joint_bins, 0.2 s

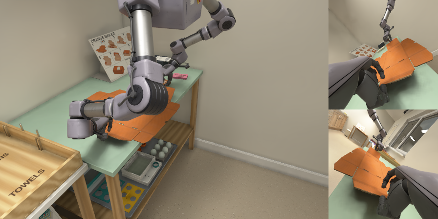R joints -47 36 113 95 -43 -96, 145 -244 787, 14 30 -94, 39 86 33, 9, tips 16 29 107, 22 64 109, 5 44 74, -11 40 66, -27 37 60. L joints -32 36 106 93 -62 -96, 205 265 789, 7 -32 -94, -18 93 -33, 5, tips 16 -34 105, 22 -64 109, 5 -44 75, -11 -40 66, -27 -38 59. Torso joints 624. Base. Camera -334 928 1430, 32 -78 -53, -93 -37 -1

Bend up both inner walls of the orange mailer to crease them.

124 120 144 95 127 154 2 128 128 128 128 128 128 128 128 128 128 128 128 128 128 128 122 126 145 109 132 146 0 128 129 129 128 128 128 128 128 128 128 128 128 128 128 128 128 128 128 128
